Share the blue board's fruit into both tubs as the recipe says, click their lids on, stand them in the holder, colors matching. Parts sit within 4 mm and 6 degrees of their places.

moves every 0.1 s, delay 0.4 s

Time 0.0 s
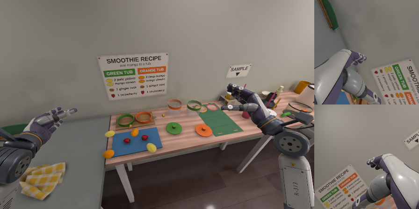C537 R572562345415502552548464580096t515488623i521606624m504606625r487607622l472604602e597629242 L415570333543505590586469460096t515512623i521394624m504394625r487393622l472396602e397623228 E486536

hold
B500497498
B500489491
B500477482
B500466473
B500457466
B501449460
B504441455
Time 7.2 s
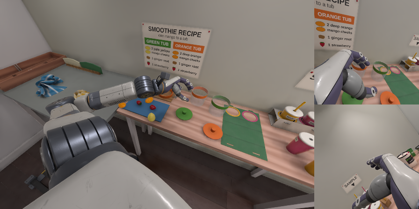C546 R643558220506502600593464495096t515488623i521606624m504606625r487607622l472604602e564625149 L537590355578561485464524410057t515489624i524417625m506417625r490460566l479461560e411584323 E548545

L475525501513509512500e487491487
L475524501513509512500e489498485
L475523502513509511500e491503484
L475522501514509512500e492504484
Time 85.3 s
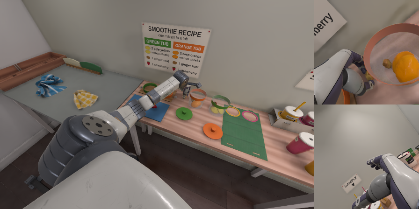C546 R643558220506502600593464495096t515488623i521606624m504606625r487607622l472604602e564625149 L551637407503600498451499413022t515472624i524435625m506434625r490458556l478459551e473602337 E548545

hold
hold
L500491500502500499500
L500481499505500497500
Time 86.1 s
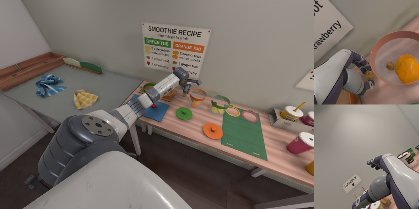C546 R643558220506502600593464495096t515488623i521606624m504606625r487607622l472604602e564625149 L551632407504600500451502413022t515472624i524435625m506435625r490457556l478458551e472601338 E548545

L524457479513502491500
L532464475513502491500
L539476472512501493500e519507494
L545487470510501494500
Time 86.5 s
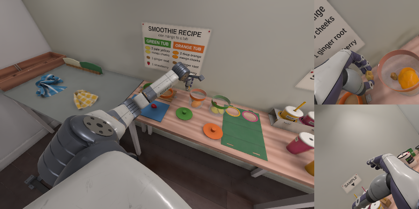C546 R643558220506502600593464495096t515488623i521606624m504606625r487607622l472604602e564625149 L553618406513599511451516414022t515472624i524435625m506435625r490457556l478458551e468602338 E548545

L548498471507502497500
L548506473504502499500
L547514476502502501500
L546522478500502503500
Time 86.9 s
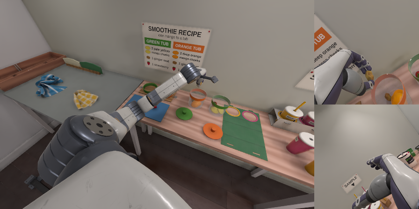C546 R643558220506502600593464495096t515488623i521606624m504606625r487607622l472604602e564625149 L569602395526592531453540421022t515472624i524435625m506435625r490457556l478458551e472604336 E548545

L538527483497501506500
L530529488495501507500
L518528494495501505500
L508527498497501503500
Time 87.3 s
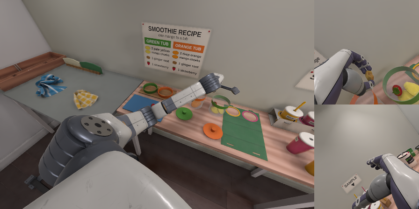C546 R643558220506502600593464495096t515488623i521606624m504606625r487607622l472604602e564625149 L589605384527590535451544425022t515472624i524435625m506435625r490457556l478458551e487607331 E548545

L502523499e498503498
L500517500
L499508501
hold
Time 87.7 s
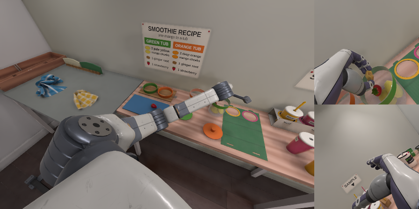C546 R643558220506502600593464495096t515488623i521606624m504606625r487607622l472604602e564625149 L599617379520594529446535423022t515472624i524435625m506435625r490457556l478458551e499606326 E548545

hold
Lt500491498i499505499m500504498
Lt500497500i500502500m500501500
Lt500501500i500499500m500499500
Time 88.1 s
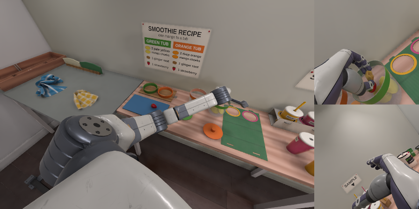C546 R643558220506502600593464495096t515488623i521606624m504606625r487607622l472604602e564625149 L600623379520594528446534423022t515472624i524435625m506435625r490457556l478458551e499607325 E548545

Lt500503500i500497500m500497500
Lt500505500i500495500m500495500
Lt500506500i500493500m500492500r500502503l500502504
Lt500504500i500495500m500495500r500503504l500501503
Lr500502507l501502506
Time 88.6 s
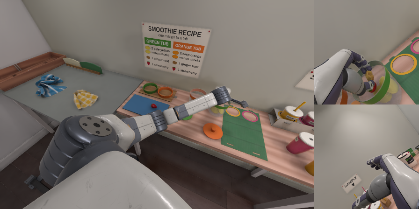C546 R643558220506502600593464495096t515488623i521606624m504606625r487607622l472604602e564625149 L600623379520594528446534423024t515473624i524435625m506434625r490457556l478458551e499607325 E548545

Ll501500503
Lr500501503l500500503
L500499500r500500502l500500502
L500493500r500500502
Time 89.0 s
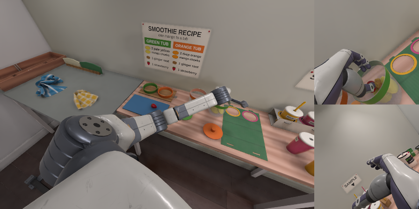C546 R643558220506502600593464495096t515488623i521606624m504606625r487607622l472604602e564625149 L600623379520594528446534423037t515479624i524428625m506427625r490459559l478460553e499607325 E548545

L500484500r500500502
L499478500500499499500l501500501
L494477500500497496500r500500501
L479481500499494493500
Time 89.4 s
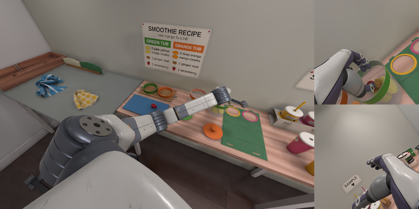C546 R643558220506502600593464495096t515488623i521606624m504606625r487607622l472604602e564625149 L600623379520594528446534423038t515479624i524427625m506427625r490460563l478460557e499607325 E548545

L463486500498492491500l500501501
L451491501498493491500
L445496501498494493500
L443500501497494494500e449513499
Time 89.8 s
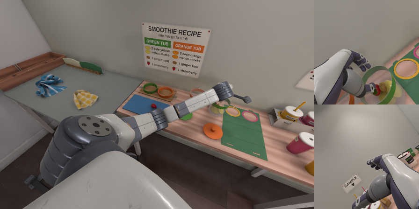C546 R643558220506502600593464495096t515488623i521606624m504606625r487607622l472604602e564625149 L599615379521593529448536422038t515479624i524427625m506427625r490460566l479460559e499606327 E548545

L444502501497495495500
L445503501497495495500
L444504501497495496500
L444505501497496496500
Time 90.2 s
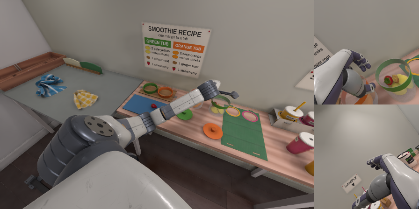C546 R643558220506502600593464495096t515488623i521606624m504606625r487607622l472604602e564625149 L581611379530591529461539417038t515479624i524427625m506427625r490460566l479461560e483613326 E548545

L445506501496496496500
L445507501496496497500
L445508501496495497500e447492483
L446509501496495497500
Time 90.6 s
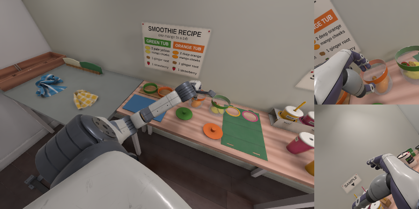C546 R643558220506502600593464495096t515488623i521606624m504606625r487607622l472604602e564625149 L557612379535590528471538412038t515479624i524427625m506427625r490460566l479461560e461616324 E548545

L445510501496495497500
L446511501495495497500
L446512501494495497500
L450514501494495497500
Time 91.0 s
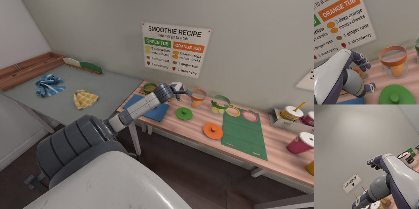C546 R643558220506502600593464495096t515488623i521606624m504606625r487607622l472604602e564625149 L534614380538589525478535409038t515479624i524427625m506427625r490460566l479461560e439615317 E548545

L454516501494494497500
L461516502493494497500
L469516502493494498500
L481516501493495498500
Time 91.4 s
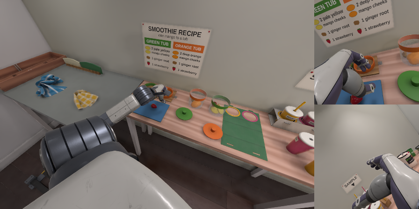C546 R643558220506502600593464495096t515488623i521606624m504606625r487607622l472604602e564625149 L511619380541589522486529405038t515479624i524427625m506427625r490460566l479461560e420611305 E548545

L489515500494495499500
L495509501
L499503500499499500500
L500500500
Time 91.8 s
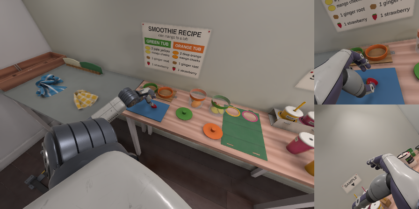C546 R643558220506502600593464495096t515488623i521606624m504606625r487607622l472604602e564625149 L494625380543589517495521402038t515479624i524427625m506427625r490460566l479461560e411609294 E548545

hold
L500500501t500505500i500495500m500496500
L503503503500499500500
L507506506500497500500t500504500e507504507
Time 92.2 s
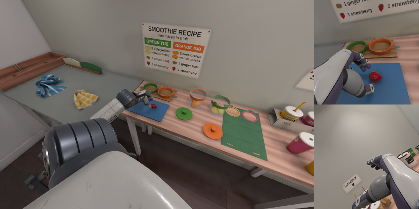C546 R643558220506502600593464495096t515488623i521606624m504606625r487607622l472604602e564625149 L491630380544589513500515401038t515479624i524427625m506427625r490460566l479461560e411610292 E548545

L511510508500496500500i500499500
L513513509500496500500
L509516507
L504517503500498500500
L501514501
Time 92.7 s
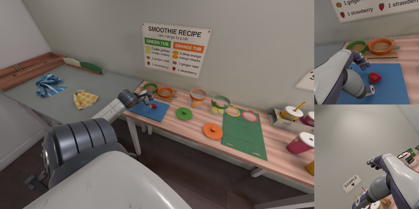C546 R643558220506502600593464495096t515488623i521606624m504606625r487607622l472604602e564625149 L492631382544589514502515401046t515484624i524422625m506423625r490460566l479461560e413611294 E548545

L500511500
hold
hold
L500501500
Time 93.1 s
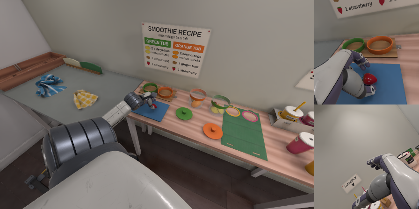C546 R643558220506502600593464495096t515488623i521606624m504606625r487607622l472604602e564625149 L496637384543589516506515401047t515484624i524422625m506423625r490460566l479461560e418615295 E548545

hold
hold
hold
hold
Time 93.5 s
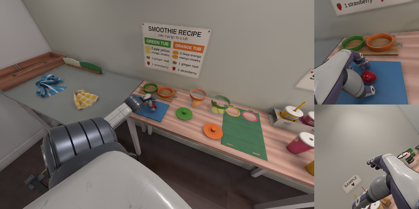C546 R643558220506502600593464495096t515488623i521606624m504606625r487607622l472604602e564625149 L496640384543589516507515401047t515484624i524422625m506423625r490460566l479461560e419616294 E548545

hold
hold
hold
hold
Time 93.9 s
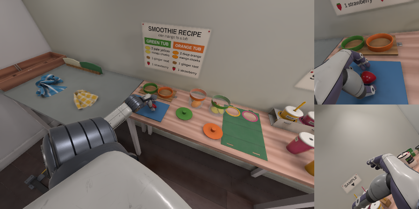C546 R643558220506502600593464495096t515488623i521606624m504606625r487607622l472604602e564625149 L496640384543589516506515401046t515484624i524422625m506423625r490460566l479461560e419616294 E548545

Lt500495500i500505500m500505500
hold
Li500505500m500505500
L500500500t499496500i500505500m500505500
Lt499496500i500505500m500505500
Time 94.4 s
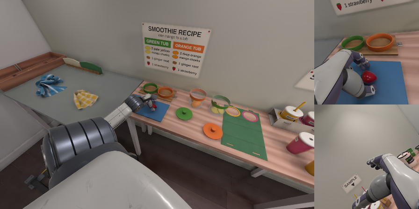C546 R643558220506502600593464495096t515488623i521606624m504606625r487607622l472604602e564625149 L496640384543589516506515401046t515484624i524422625m506423625r490460566l479461560e419616294 E548545

Lt499496500i500505500m500505500
Lt500496500i500505500m500505500
Lt500501500i500505500m500500499
Lt500501500i500505500m500500499
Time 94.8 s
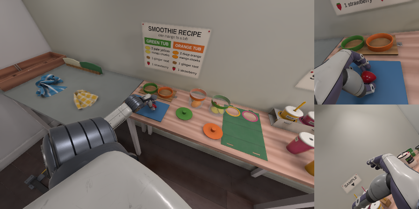C546 R643558220506502600593464495096t515488623i521606624m504606625r487607622l472604602e564625149 L496640384543589516506515401035t516479624i524428625m506429625r490460566l479461560e419616294 E548545

Li500505500
Li500505500
Li500506500
Lt500498500i500502500
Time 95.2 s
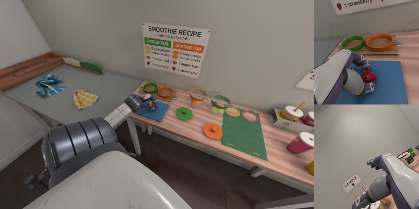C546 R643558220506502600593464495096t515488623i521606624m504606625r487607622l472604602e564625149 L496640384543589516507515401028t515477625i524435625m506432626r490460566l479461560e419616294 E548545

Lt500493499i499502499m500502500r500500499l500499499
Lr500500497l501499498
Li499503499m500502500l501500497
Lr500500497l500500497
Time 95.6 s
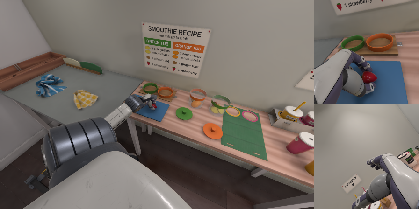C546 R643558220506502600593464495096t515488623i521606624m504606625r487607622l472604602e564625149 L496640384543589516507515401027t515478625i524440626m506432625r490460566l479461560e419616294 E548545

Lm500502499r500499498
Lr500499498l500499498
hold
hold
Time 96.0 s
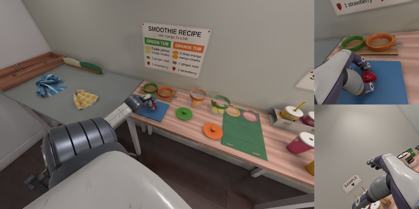C546 R643558220506502600593464495096t515488623i521606624m504606625r487607622l472604602e564625149 L496640384543589516507515401025t515476624i524440626m506432625r490460564l479460558e419616294 E548545

hold
hold
hold
L500496500500501500500
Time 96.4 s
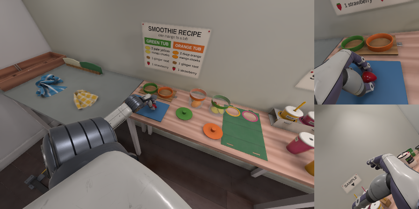C546 R643558220506502600593464495096t515488623i521606624m504606625r487607622l472604602e564625149 L496640384543589516507515401025t515476624i524440626m506433625r490459561l479460555e419616294 E548545

L500490500501501501500
L504483501504503503500
L512477502507506505500
L523473504508508507500
L535472506509509508500
L544474507508509509500e522493540
L549478507507508509500e530494543
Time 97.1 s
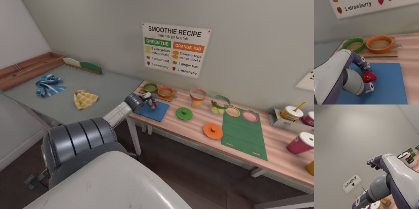C546 R643558220506502600593464495096t515488623i521606624m504606625r487607622l472604602e564625149 L496636385542589517504517402025t515476624i524440626m506433625r490459561l479460555e418615295 E548545

L551480508506507509500e538495541
L552483508505506509500
L552484508504507509500
L553486508503507509500
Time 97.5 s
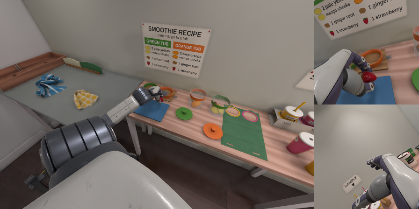C546 R643558220506502600593464495096t515488623i521606624m504606625r487607622l472604602e564625149 L507626387535591523491528404025t515476624i524440626m506433625r490459561l479460555e423612308 E548545

L554487508503507510500
L554489507502507511500t501494499i500504499r500499499
L554492507501508512500
L552496506500509513500
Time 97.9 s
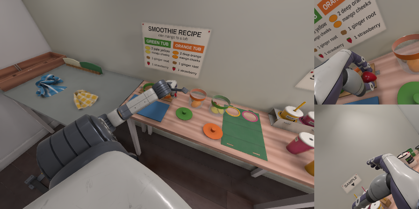C546 R643558220506502600593464495096t515488623i521606624m504606625r487607622l472604602e564625149 L531618391523593528476533409025t515476624i524440626m506433625r490459561l479460555e441611324 E548545

L545502505500509514500t501493499m500502500r500500499l500500499
L533508504499509514500
L519514502498507511500
L508517501499505506500t500494499m500503499
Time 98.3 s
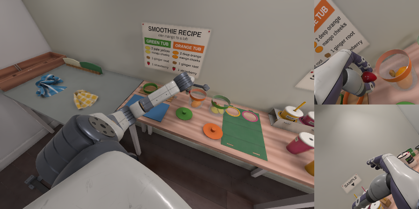C546 R643558220506502600593464495096t515488623i521606624m504606625r487607622l472604602e564625149 L553614394511595528461530413024t515476624i524440626m506433625r490459560l479460555e465607333 E548545

L502519500499503503500t500495499
L500517500m500502499
L500512500500500500500
Li499503499r500500501l501500501
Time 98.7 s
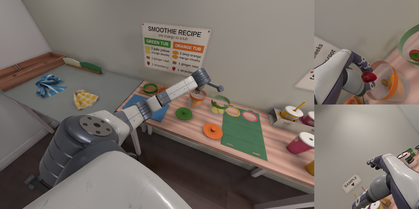C546 R643558220506502600593464495096t515488623i521606624m504606625r487607622l472604602e563625149 L567616396495596526445519418024t515476624i524440626m507433625r490459560l478460554e482602336 E548545

hold
hold
Lt500497500i500502500m500501500
Lt501500500i501500500m500500501r500500499l500500499
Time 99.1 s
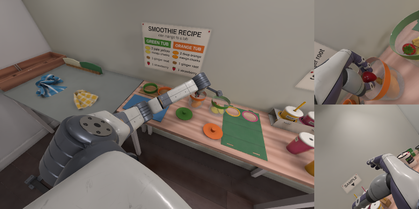C546 R643558220506502600593464495096t515488623i521606624m504606625r487607622l472604602e564625149 L568623396493596526443517420024t515476624i524441626m507433625r490459560l478460554e482603335 E548545

Lt500502500i500498500m500498500
Lt500504500i500496500m500496500
Lt500507499i500487499m500492499r500500501l500500501
Lt500504500i499487500m500496500r500501503l500500503
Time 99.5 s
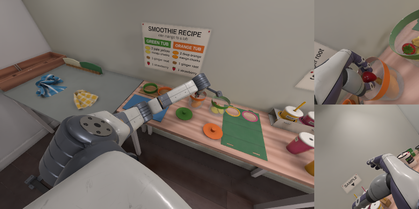C546 R643558220506502600593464495096t515488623i521606624m504606625r487607622l472604602e564625149 L568623396493596526443517420025t515476625i524440626m507433625r490459561l479460555e482603335 E548545

Lt499500500i499491500r500502503
Lt500498500i499497500r500501503l500500503
Lt500498500
Lr500500502
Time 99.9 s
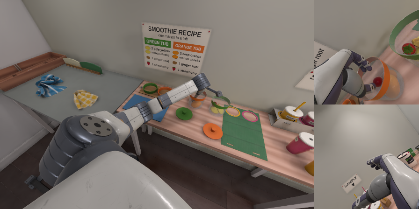C546 R643558220506502600593464495096t515488623i521606624m504606625r487607622l472604602e564625149 L568623396493596526443517420034t515480625i525435626m507428625r490459560l479460554e482603335 E548545

L500496500r500500502l500501501
L500490500
L500484500l501501501
L500481499501500498500
L497482496503500495500
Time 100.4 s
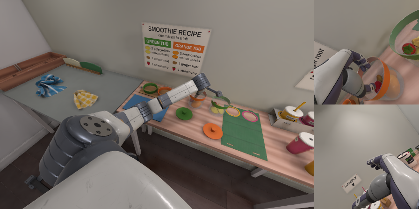C546 R643558220506502600593464495096t515488623i521606624m504606625r487607622l472604602e564625149 L568623396493596526443517420039t515480624i523426626m507427625r490460564l478460558e482603335 E548545

L491485492506500491500
L482489483506500489500e466511496
L473494473503500490500
L467500467498501493500
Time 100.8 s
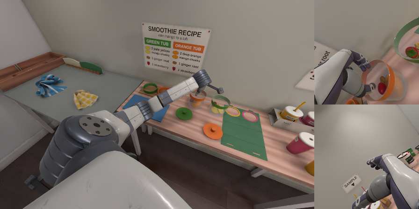C546 R643558220506502600593464495096t515488623i521606624m504606625r487607622l472604602e564625149 L568619396493596526443518420039t515480624i523426626m507427625r490460566l479461559e483602336 E548545

L466507465494501496500
L469514468489501500500
L475521474486500504500
L482525483485500506500
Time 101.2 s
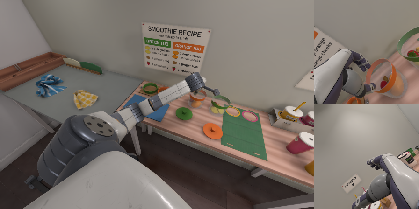C546 R643558220506502600593464495096t515488623i521606624m504606625r487607622l472604602e563625149 L563613390506594533446531422039t515480624i523426626m507427625r490460566l479461559e470606334 E548545

L489527490485500506500
L494524495487500506500
L498520498490500505500
L500513500494500503500
